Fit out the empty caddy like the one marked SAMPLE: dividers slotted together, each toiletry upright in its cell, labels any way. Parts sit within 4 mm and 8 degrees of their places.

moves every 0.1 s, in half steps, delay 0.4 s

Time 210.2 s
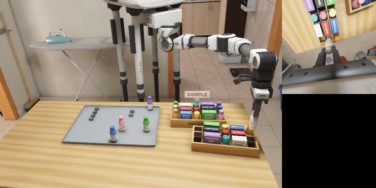C529 R606646450500600500524500597020e601597540

R500542500
R500540500
R500532500
R500522500
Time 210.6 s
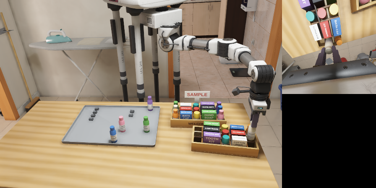C529 R606660450499600499524501597020e603604541

R500512500
R500504500
hold
hold
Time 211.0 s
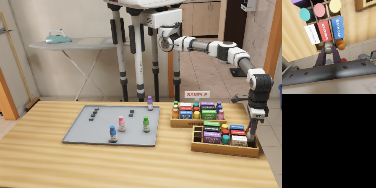C529 R606668450499600499524501597020e603608541

R500500500500500500510
R500500500500500500506
hold
hold
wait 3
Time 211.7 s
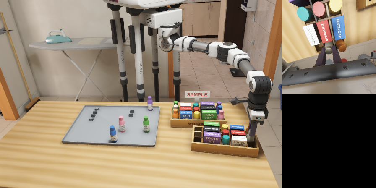C529 R606670450499600499524501597020e603609541

hold
hold
hold
R496476501
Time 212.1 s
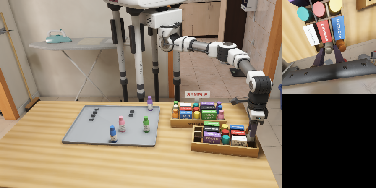C529 R606670450499600499524501597030e603609541

R487452504
R455452516
R424466525500502500511
R407480531e516496518
R400490532502502500500
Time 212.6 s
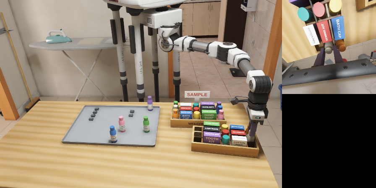C529 R605668450499600499524501597026e603608541

R400498532
R400500532502502500500
R400500532
R400500534500502502500
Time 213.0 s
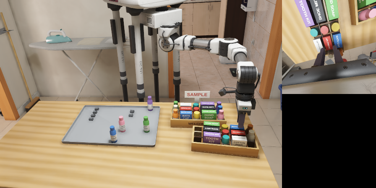C529 R591660455500600499525501597026e606604545

R400502534500504502500
R400502532
R400502532
R400502532502502500500
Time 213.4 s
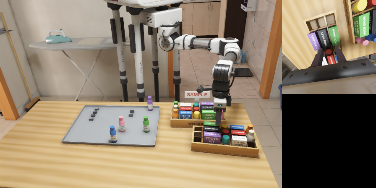C529 R570659463500600500527500596037e606604545

R402500532
R402500532500502502500
R400502534500504502500
R400502534
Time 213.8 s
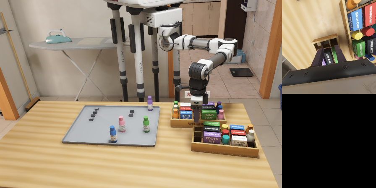C529 R548659470500600499528501596037e603604541

R400502532
R402502532500502500500
R402506532
R407510529500502500500e443510461
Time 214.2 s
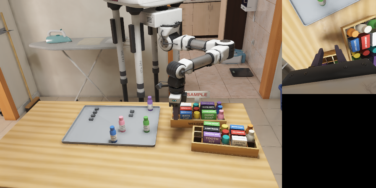C529 R526660478500600500530500595037e597603534

R430512522
R455514516500502502500
R477510509
R489506505
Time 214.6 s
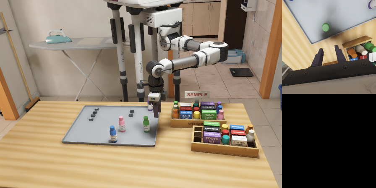C529 R505660485501600500531500595037e585603526

R496502501
R498502500
hold
R500500500
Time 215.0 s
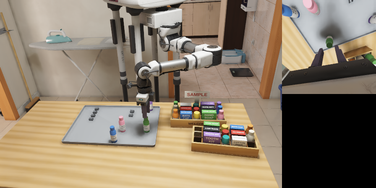C529 R494663489500600499532501595037e578605521

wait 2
R499516504
R499530506
R501532504
R502524500
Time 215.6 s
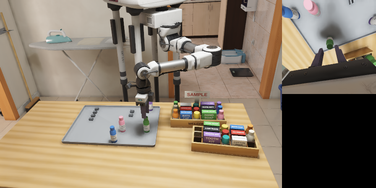C529 R493663489500600499532501595037e578605521

R500514500
hold
hold
R500500500500500500474
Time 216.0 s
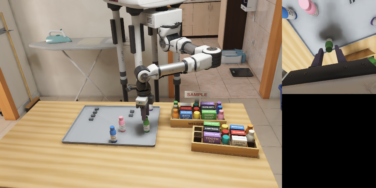C529 R493668490500600500532500595037e578607521

hold
hold
hold
hold
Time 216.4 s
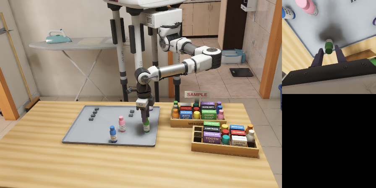C529 R493670490500600500532500595037e578608521

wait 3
R500472498
R507444497
R532432486
R563434473
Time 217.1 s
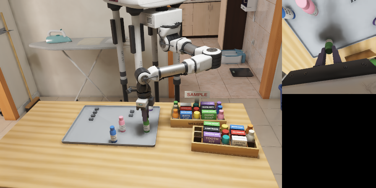C529 R493670490500600500532501595020e578608521

R586448464502498500500
R595464459
R597474457500498498500
R599480458500496498500e540498532
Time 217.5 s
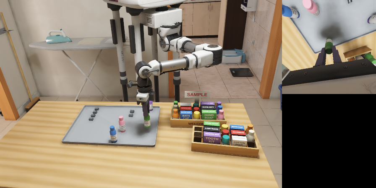C529 R496660488500600499533501595020e580603522

R601482458
R601484456
R601484456498498500500
R599484458
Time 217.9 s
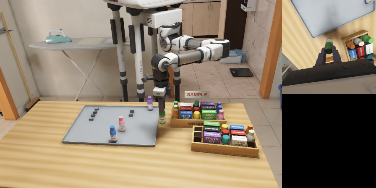C529 R516651480500600500531500595020e590599530

R599482458500498498500
R599482456500496498500
R599484456
R599484458
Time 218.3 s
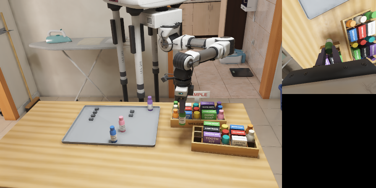C529 R538648470499600500530500596020e598599536

R601484458500498498500
R601484458500496498500
R599486458
R599490456498498500500
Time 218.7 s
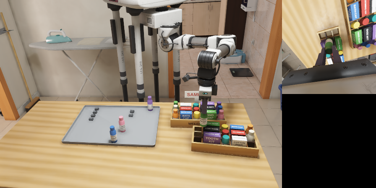C529 R559644460499600500528500596020e601597539

R599496456
R593504459498498498500
R567514469
R539522481
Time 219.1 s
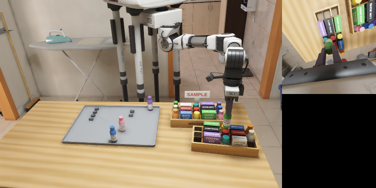C529 R581641451499600501526499597020e599595538

R520520491
R509512495
R503504496500498500500
R500502498
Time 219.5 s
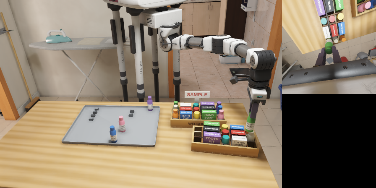C529 R600642442499600500525500597020e591595531

hold
hold
hold
hold
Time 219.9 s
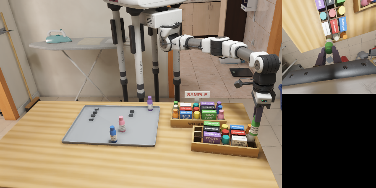C529 R603644441500600500524500597020e590597529

hold
R500522500
R500548500500502500500
R500562498
R500562498
R500554500
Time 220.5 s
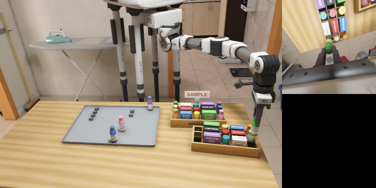C529 R603645441500600500524500597020e589597529

R500546502
R500542500
R500542500
R500532500
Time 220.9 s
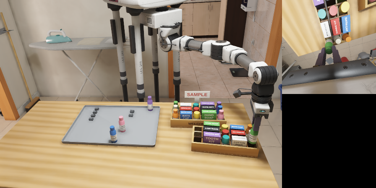C529 R603657441500600500525500597020e591603530

R500522500
R500512500
R500504500
hold
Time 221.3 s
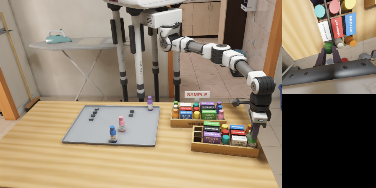C529 R603666441500600500525500597020e592608530

hold
R500498500500500500510
R500500500500500500506
R500500500
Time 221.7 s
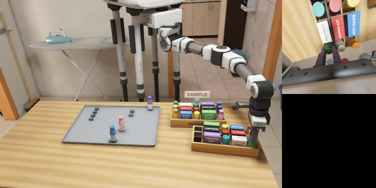C529 R603670441500600500525500597020e592609530

hold
hold
hold
hold
hold
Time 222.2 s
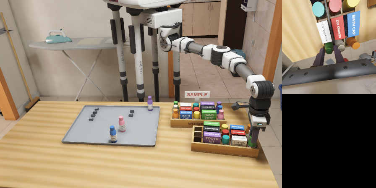C529 R603670441500600500525500597030e592609530

R494474501
R483450506
R449452519
R417468530500502500511
R402482536e532498533
R398492538e521506521
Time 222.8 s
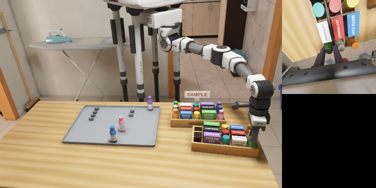C529 R603668441500600500525500597026e592608531

R396498537500502502500
R394500537
R396502537
R396502537502502500500
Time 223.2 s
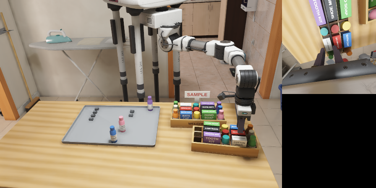C529 R587659447500600500526500597026e599605536

R394502537
R394502537502502502500
R396502537
R396502537500502502500
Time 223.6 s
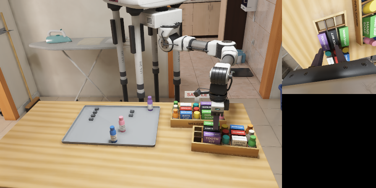C529 R565659455500600499526501596037e601605538

R398502538500502500500
R398500538
R396500537502502502500
R396500535e455508465
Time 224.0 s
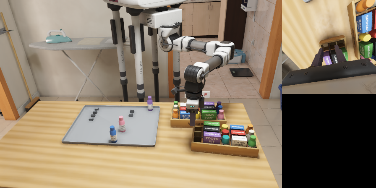C529 R542659464500600500528500596037e597605535

R396502535500502500500
R398502538500502500500
R398500538500502500500
R398500538500502500500
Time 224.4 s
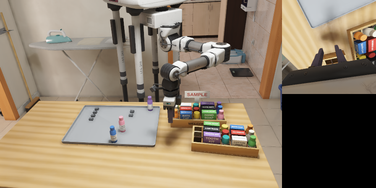C529 R520659472500600500529500596037e590605529

R396502537500502502500
R396502537500502502500
R398506538
R404508535500502500500
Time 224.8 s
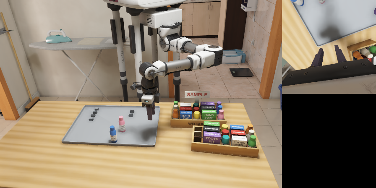C529 R497659480500600500530500595037e577605521

R426512526
R451514517
R474512510
R487506504
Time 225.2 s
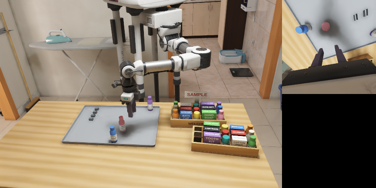C529 R475660489500600500531500595037e561605514

R496502501
hold
R500500500
hold
